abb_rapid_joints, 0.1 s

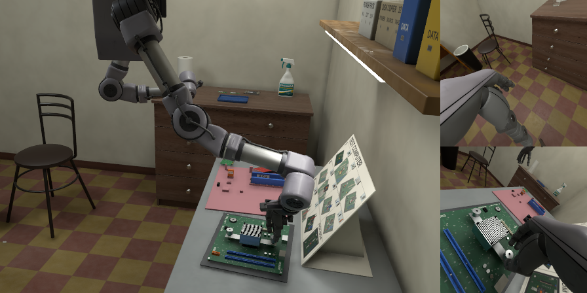R joints 25 29 49 62 -92 -113, 434 -444 65, 1 0 -100, -1 100 0, 28, tips 15 26 124, 22 68 125, 5 68 125, -11 40 67, -27 38 59. L joints -29 -2 123 -27 -99 139, 219 359 139, 39 3 -92, 69 -67 27, 96, tips 15 12 123, 26 -105 124, 5 -106 125, -16 -106 122, -40 -102 103. Torso joints 618. Base. Camera 143 -1356 713, 12 92 -38, 99 -11 4
T_ROB_R: MoveAbsJ [25.1,29.4,49.0,61.9,-92.1,-112.6], vmax, fine, tool0;
T_ROB_R: g_MoveTo 27.5;
T_ROB_R: Set_thumb [14.9,25.6,124.4];
T_ROB_R: Set_index [22.4,68.3,125.4];
T_ROB_R: Set_middle [5.0,68.0,125.0];
T_ROB_R: Set_ring [-11.3,40.2,66.6];
T_ROB_R: Set_little [-27.1,37.8,59.4];
T_ROB_L: MoveAbsJ [-29.0,-1.9,123.1,-27.2,-99.5,139.5], vmax, fine, tool0;
T_ROB_L: g_MoveTo 96.0;
T_ROB_L: Set_thumb [15.0,12.0,123.1];
T_ROB_L: Set_index [25.9,-105.4,124.4];
T_ROB_L: Set_middle [5.0,-106.2,125.3];
T_ROB_L: Set_ring [-16.1,-106.4,121.7];
T_ROB_L: Set_little [-39.7,-102.0,103.2];
Set_torso [617.6];
Set_base [0.0,0.0,0.0];

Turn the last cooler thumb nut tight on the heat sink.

T_ROB_R: MoveAbsJ [26.9,28.7,44.8,60.4,-90.9,-114.7], vmax, fine, tool0;
T_ROB_R: g_MoveTo 27.1;
T_ROB_R: Set_thumb [15.0,25.4,124.6];
T_ROB_R: Set_index [22.3,68.3,125.4];
T_ROB_R: Set_middle [5.0,67.6,124.9];
T_ROB_R: Set_ring [-11.3,40.2,66.8];
T_ROB_R: Set_little [-26.9,37.6,58.7];
